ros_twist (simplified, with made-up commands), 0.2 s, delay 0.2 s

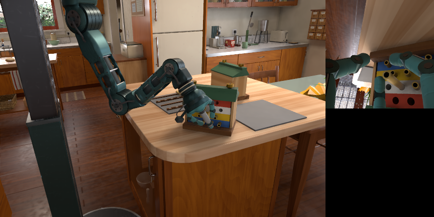R 440 -301 1005, 55 9 -83, 16 96 21, 38, tips 0 -26 152, 22 13 152, -26 15 153. Base. Camera -23 -971 1377, 36 86 -37, 92 -40 -3

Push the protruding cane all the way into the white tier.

twist: {linear: {x: -0.036, y: 0.021, z: -0.003}, angular: {x: 0.02, y: -0.03, z: 0.00}}
gripper: {position: 0.035}
thumb: {thumb_x: 0.000, thumb_y: 0.000, thumb_z: 0.000}
index: {index_x: 0.000, index_y: 0.000, index_z: 0.000}
middle: {middle_x: 0.000, middle_y: 0.000, middle_z: 0.000}
cmd_vel: {linear: {x: 0.000, y: 0.000}, angular: {z: 0.00}}
